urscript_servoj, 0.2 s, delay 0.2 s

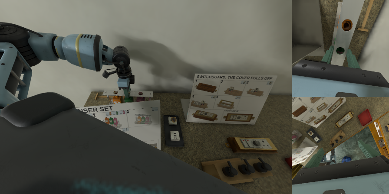R joints -2 139 35 86 135 -97 23, 438 -358 498, 0 0 -100, 0 -100 0, 110. L joints 125 55 -117 112 -85 75 -14, 443 286 171, -1 0 -100, 93 37 -1, 41. Torso joints 469. Base. Head 25 50. Camera 142 33 583, 58 27 -77, 42 -91 0
servoj([-0.0268, 2.4225, 0.6192, 1.5067, 2.3548, -1.6984, 0.4096]) # right
rq_move(0) # right
servoj([2.1899, 0.9589, -2.0410, 1.9566, -1.4836, 1.3098, -0.2483]) # left
rq_move(159) # left
set_torso([0.469])
set_base([0.000, 0.000, 0.0000])
set_head([0.4371, 0.8744])

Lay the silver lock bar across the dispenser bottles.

servoj([2.1842, 0.9587, -2.0420, 1.9567, -1.4882, 1.3042, -0.2475]) # left
rq_move(182) # left
